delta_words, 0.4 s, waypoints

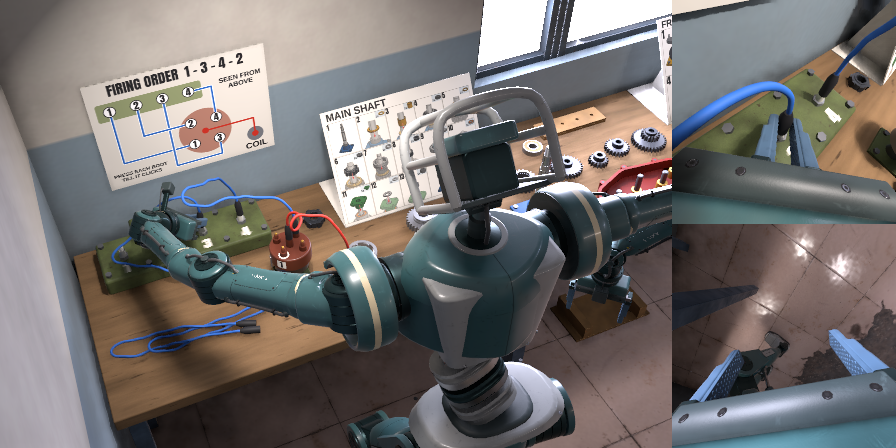R 569 1516 1214, 0 100 0, 92 0 -39, 110. L -385 1360 1396, 39 60 70, 87 1 -50, 16. Base. Camera 2211, -2 70 71, 100 3 0

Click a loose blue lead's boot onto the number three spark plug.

R left 1 tipaway 0 L right 1 down 3 near 1 tipnear 1 close 16 B500500500
